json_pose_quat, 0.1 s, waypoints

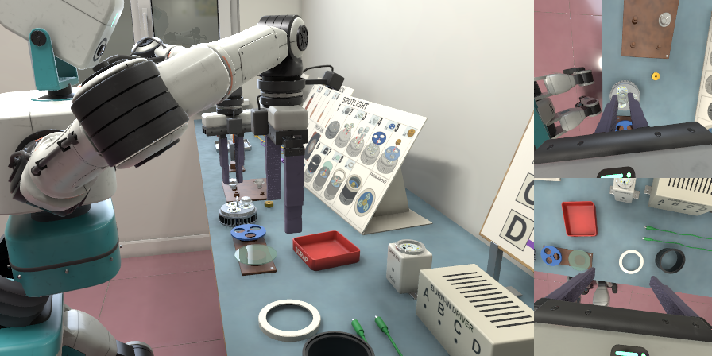R 379 -326 971, 0 0 -100, -20 -98 0, 128. L 432 104 886, 0 1 -100, 100 -1 0, 23. Base. Camera 103 -953 1243, 35 88 -31, 93 -38 -2
{"right": {"position": [0.379, -0.326, 0.971], "rotation": [0.001, -0.995, 0.098, 0.000], "gripper": 0.128}, "left": {"position": [0.432, 0.104, 0.886], "rotation": [0.002, -0.710, -0.704, -0.004], "gripper": 0.023}, "base": [0.000, 0.000, 0.000]}

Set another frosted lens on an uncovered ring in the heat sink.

{"right": {"position": [0.380, -0.326, 0.971], "rotation": [0.000, -0.996, 0.093, 0.000]}, "left": {"position": [0.430, 0.104, 0.875], "rotation": [-0.001, -0.701, -0.713, 0.002], "gripper": 0.018}}
